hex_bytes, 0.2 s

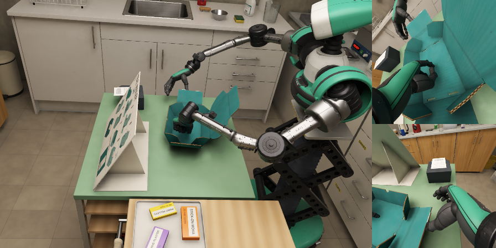R 28 814 1337, 1 75 -66, -100 7 6, 79, tips 15 0 124, 21 94 125, 4 94 125, -13 95 121, -27 93 108. L 74 865 1050, 1 100 -8, 13 -8 -99, 0, tips 33 -78 94, 29 -110 121, 5 -41 64, -10 -37 59, -22 -37 54. Base. Camera 1683, 5 60 80, 100 -9 0

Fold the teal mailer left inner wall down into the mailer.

9367F27E889A7768682EE800800800800800800800800800800800800800800800800800800800800800FFF800800800800800800800800800800800800800800800800800800
